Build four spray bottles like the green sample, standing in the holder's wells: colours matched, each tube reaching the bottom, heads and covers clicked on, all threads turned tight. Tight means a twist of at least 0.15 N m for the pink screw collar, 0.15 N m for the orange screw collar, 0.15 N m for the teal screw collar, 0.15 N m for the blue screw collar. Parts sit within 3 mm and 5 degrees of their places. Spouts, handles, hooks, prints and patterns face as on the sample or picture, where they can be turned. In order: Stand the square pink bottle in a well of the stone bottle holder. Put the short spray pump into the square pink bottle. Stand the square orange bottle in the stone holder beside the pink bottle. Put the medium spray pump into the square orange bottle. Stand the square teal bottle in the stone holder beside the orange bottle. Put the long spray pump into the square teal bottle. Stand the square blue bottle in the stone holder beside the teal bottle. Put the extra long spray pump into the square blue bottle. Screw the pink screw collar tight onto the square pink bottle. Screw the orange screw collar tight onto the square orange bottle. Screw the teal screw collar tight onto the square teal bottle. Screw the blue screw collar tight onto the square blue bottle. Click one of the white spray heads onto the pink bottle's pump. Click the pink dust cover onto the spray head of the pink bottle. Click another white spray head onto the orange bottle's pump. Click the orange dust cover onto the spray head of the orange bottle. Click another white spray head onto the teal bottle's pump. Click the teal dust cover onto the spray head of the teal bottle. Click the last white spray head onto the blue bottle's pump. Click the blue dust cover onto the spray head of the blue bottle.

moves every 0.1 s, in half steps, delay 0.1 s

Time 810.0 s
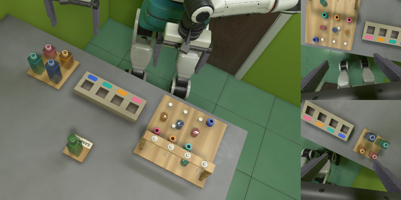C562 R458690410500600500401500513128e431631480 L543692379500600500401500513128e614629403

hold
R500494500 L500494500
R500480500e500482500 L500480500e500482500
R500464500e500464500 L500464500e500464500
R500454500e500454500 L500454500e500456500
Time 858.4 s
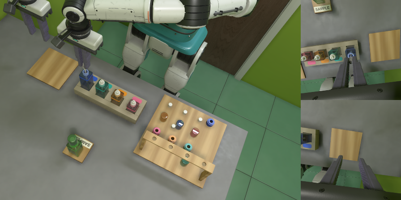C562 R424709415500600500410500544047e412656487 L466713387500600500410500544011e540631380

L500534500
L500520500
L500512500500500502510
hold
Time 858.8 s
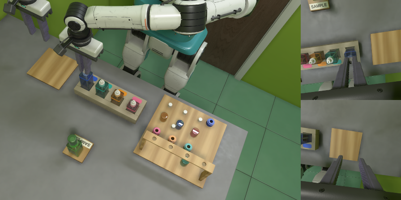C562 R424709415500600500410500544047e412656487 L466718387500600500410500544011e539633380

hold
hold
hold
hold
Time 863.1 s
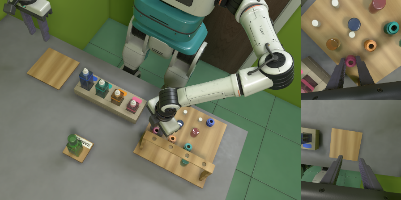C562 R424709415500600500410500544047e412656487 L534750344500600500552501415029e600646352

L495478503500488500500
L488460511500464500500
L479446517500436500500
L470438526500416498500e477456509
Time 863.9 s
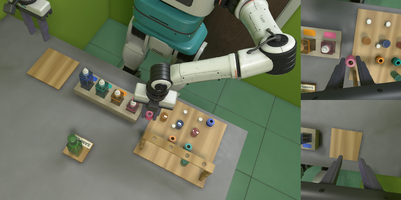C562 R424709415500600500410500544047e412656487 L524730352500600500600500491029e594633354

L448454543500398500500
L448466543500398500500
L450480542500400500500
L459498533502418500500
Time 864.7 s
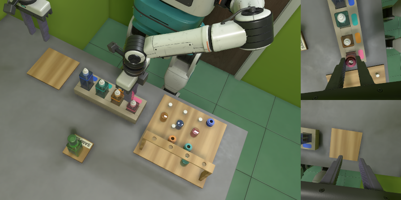C562 R424709415500600500410500544047e412656487 L507723367500600500549500587029e574622362

hold
hold
hold
hold
L517510492
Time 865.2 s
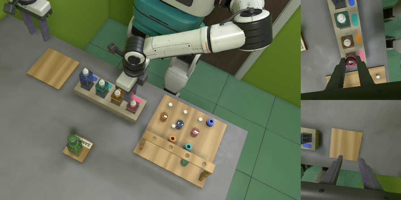C562 R424709415500600500410500544047e412656487 L507724366500600500549500587029e574622362

L528522486
L522530489
L506532497
L500528500500500500500
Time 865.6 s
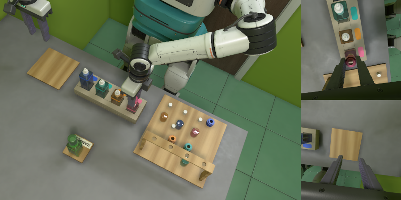C562 R424709415500600500410500544047e412656487 L511730364500600500549500587029e576625360

L498520500
L500516500
L500514500500508500500
L500508500500544500500
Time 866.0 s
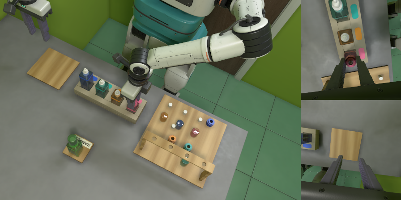C562 R424709415500600500410500544047e412656487 L511733364500600500550500587029e575626360

L500502500500584500500
R500500500 L500502500500604502500e512518489
L498502500500608500500
L498502500500608500500
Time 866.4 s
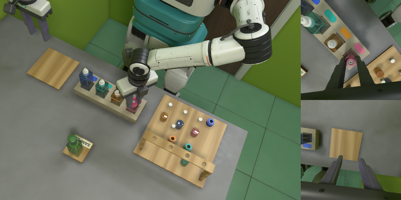C562 R424709415500600500410500544047e412656487 L511734364500600500595500531029e577631358

L500502500500608500500
L500502500500608500500
L500502500500606500500e503516494
L500502500502606500500
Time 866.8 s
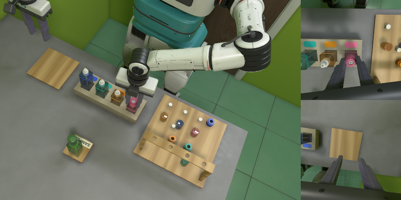C562 R424709415500600500410500544047e412656487 L511734364500600500588500453029e579635356

L500502500500608500500
L500502500500608500500
L500502500500608500500e503512496
L500502500500608500500
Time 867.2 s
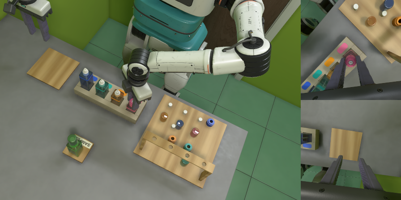C562 R424709415500600500410500544047e412656487 L511734364500600500535500406029e580638355

L500502500500606500500
L500502500500606500500
L500502500500608500500
L500502500500608500500e502506498
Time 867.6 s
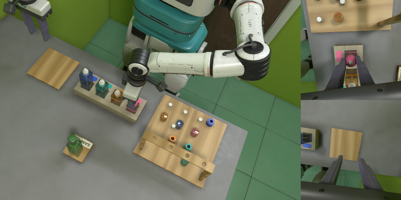C562 R424709415500600500410500544047e412656487 L511734365500600500456500410029e581641354

L502502500500608500500
L502502500500608502500
L502502500500606502500
L500502500500606500500
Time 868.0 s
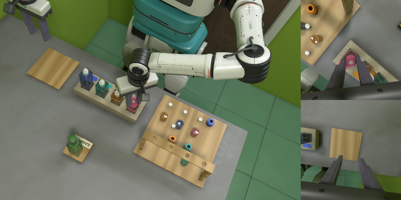C562 R424709415500600500410500544047e412656487 L511734365499600500404500471029e582643353

L500502500498608500500e498504500
L500502500498608500500
L500502500500608500500
L500502498500608500500
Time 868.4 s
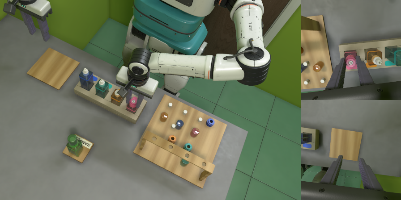C562 R424709415500600500410500544047e412656487 L511734365500600500413500549029e582645353

L500502498500606500500e504504499
L500502500500606500500
L500502500500600500500
L500502500500562500500
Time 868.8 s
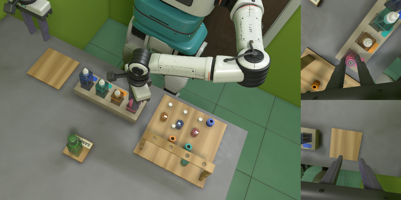C562 R424709415500600500410500544047e412656487 L511734365500600500475500597029e583647352

L500502500500522500500
hold
hold
L500502500500500500510
L500502500500500500508
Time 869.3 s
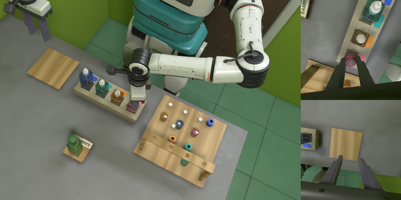C562 R424709415500600500410500544047e412656487 L511734365500600500494500600029e583647352

hold
hold
L500500500500492500500
L500500500500454500500
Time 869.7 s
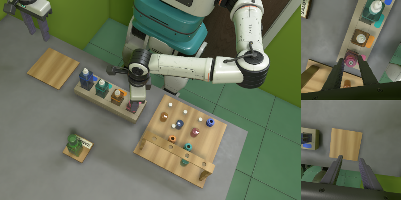C562 R424709415500600500410500544047e412656487 L511735364500600500494500600038e583647352

L500500500500414500500e498490502
L498498500500396500500
L498498500500392500500
L500500500500392500500
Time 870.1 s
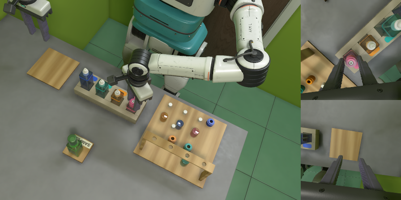C562 R424709415500600500410500544047e412656487 L511734365500600500435500576037e582646352

L500500500500392500500e500488502
L500500500500394500500
L500500500500394500500
L500500500500392502500
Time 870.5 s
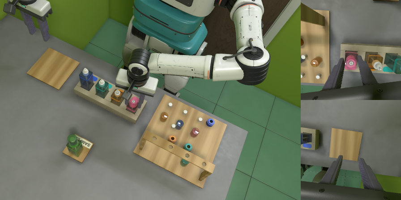C562 R424709415500600500410500544047e412656487 L511734365500600500401500515037e582644353

L500500500500392502500e500488502
L500500500500392500500
L500500500502392500500
L500500500502392500500e497486504
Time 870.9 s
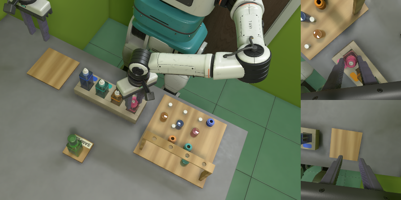C562 R424709415500600500410500544047e412656487 L511734365500600500422500438037e581642353

L500500498500392500500
L498500500500392500500
L500500502500394500500
L500498500500394500500
